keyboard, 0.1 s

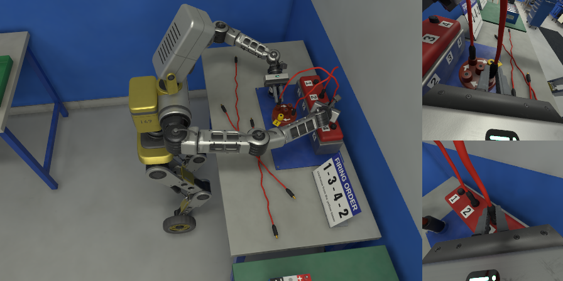R 522 1165 945, 47 50 73, 84 0 -54, 14. L 308 1196 1005, 10 42 -90, -99 0 -11, 14. Base. Camera 2168, -1 84 55, 100 1 0

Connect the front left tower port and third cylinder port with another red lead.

R> f5 x14 L> f5 x14
